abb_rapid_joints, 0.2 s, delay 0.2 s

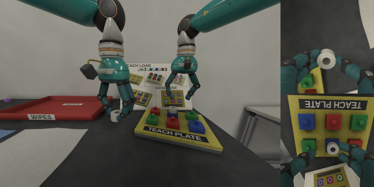R joints 106 41 -94 66 -71 78 143, 573 -117 130, 1 2 -100, 15 99 2, 44, tips 0 -31 145, 12 30 147, -12 30 147. L joints 106 51 -93 103 -78 74 140, 441 99 111, -1 0 -100, 36 93 -1, 27, tips 0 23 145, 12 -21 147, -12 -22 147. Torso joints 480. Base. Head 5 15. Camera 201 8 234, 96 8 -26, 9 -100 0
T_ROB_R: MoveAbsJ [105.5,40.6,-93.8,66.2,-71.1,78.5,142.8], vmax, fine, tool0;
T_ROB_R: g_MoveTo 43.6;
T_ROB_R: Set_thumb [0.0,-30.8,145.4];
T_ROB_R: Set_index [11.5,30.1,146.7];
T_ROB_R: Set_middle [-11.5,29.7,146.6];
T_ROB_L: MoveAbsJ [105.7,51.1,-92.8,102.8,-77.7,73.9,139.6], vmax, fine, tool0;
T_ROB_L: g_MoveTo 26.8;
T_ROB_L: Set_thumb [0.0,22.6,145.3];
T_ROB_L: Set_index [11.5,-20.6,146.7];
T_ROB_L: Set_middle [-11.5,-22.0,146.6];
Set_torso [480.4];
Set_base [0.0,0.0,0.0];
Set_head [5.0,15.0];

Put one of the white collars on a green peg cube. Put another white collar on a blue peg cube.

T_ROB_R: MoveAbsJ [107.3,53.2,-95.1,89.3,-72.5,75.3,143.5], vmax, fine, tool0;
T_ROB_R: g_MoveTo 43.8;
T_ROB_R: Set_thumb [0.0,-30.9,145.4];
T_ROB_R: Set_index [11.5,31.1,146.7];
T_ROB_R: Set_middle [-11.5,29.8,146.5];
T_ROB_L: MoveAbsJ [106.3,41.4,-91.9,88.9,-76.1,75.8,138.9], vmax, fine, tool0;
T_ROB_L: g_MoveTo 12.1;
T_ROB_L: Set_thumb [0.0,5.1,138.9];
T_ROB_L: Set_index [11.5,-8.6,143.3];
T_ROB_L: Set_middle [-11.5,-8.8,142.4];
